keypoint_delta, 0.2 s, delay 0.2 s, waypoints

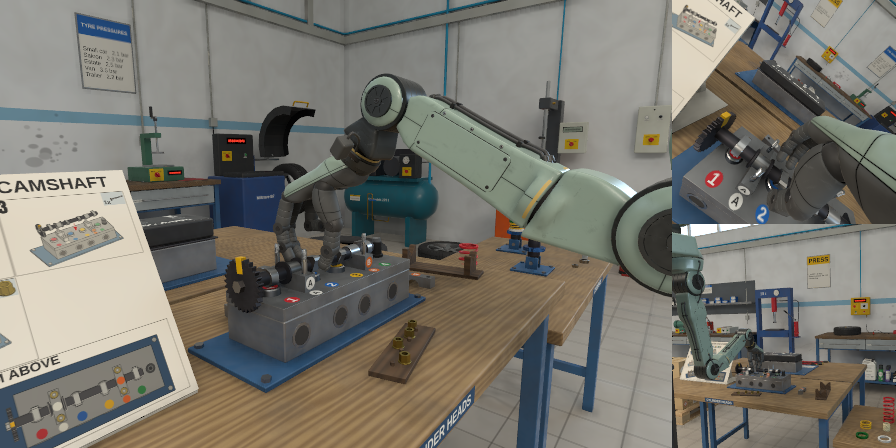R -44 161 648, -5 100 4, -79 -6 61, 42, tips 20 26 149, 31 87 150, 8 87 150, -14 48 79. Camera 1138, 0 17 99, 100 1 0

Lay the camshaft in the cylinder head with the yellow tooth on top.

R501474499504500497497500502t499500499i500500500m500500500r500500500
